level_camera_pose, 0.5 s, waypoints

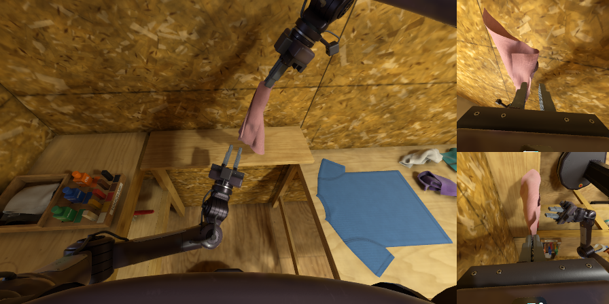R 116 277 471, -47 88 -3, 12 3 -99, 2. L 24 487 391, 31 -35 88, -95 -8 30, 22. Base. Head 0 52. Camera 1635, 0 79 62, 100 0 0
R529569368453588497512503401002 L506622348531465588405492530022 B500500500 E500500

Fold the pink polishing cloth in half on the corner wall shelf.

R529569368453588497513503401000 L508620350528461588404492527022
